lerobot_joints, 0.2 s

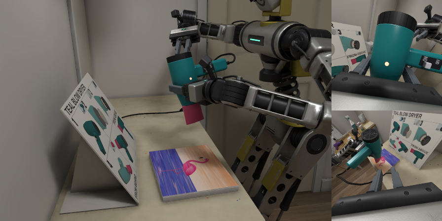R joints 98 58 -80 132 94 -45 -156, 381 -36 1113, 33 76 -57, 86 -49 -15, 24. L joints 7 60 -9 119 -50 40 -60, 424 161 1041, 39 -92 -7, -91 -40 7, 77. Torso joints 396. Base. Camera 631 991 1248, -16 -93 -32, -98 19 -4
{"right_j1.pos": 98.2, "right_j2.pos": 57.7, "right_j3.pos": -79.9, "right_j4.pos": 131.7, "right_j5.pos": 94.0, "right_j6.pos": -45.0, "right_j7.pos": -156.3, "right_grip.pos": 22, "left_j1.pos": 7.4, "left_j2.pos": 59.8, "left_j3.pos": -9.5, "left_j4.pos": 118.8, "left_j5.pos": -50.2, "left_j6.pos": 40.4, "left_j7.pos": -60.0, "left_grip.pos": 70, "t1.pos": 395.6, "forward.pos": 0.0, "left.pos": 0.0, "turn_left.pos": 0.0}

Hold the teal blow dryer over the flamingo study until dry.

{"right_j1.pos": 98.2, "right_j2.pos": 57.7, "right_j3.pos": -79.9, "right_j4.pos": 131.8, "right_j5.pos": 93.9, "right_j6.pos": -45.0, "right_j7.pos": -156.2, "right_grip.pos": 22, "left_j1.pos": 4.4, "left_j2.pos": 64.7, "left_j3.pos": -4.1, "left_j4.pos": 115.1, "left_j5.pos": -47.2, "left_j6.pos": 48.2, "left_j7.pos": -63.1, "left_grip.pos": 60, "t1.pos": 395.7, "forward.pos": 0.0, "left.pos": 0.0, "turn_left.pos": 0.0}
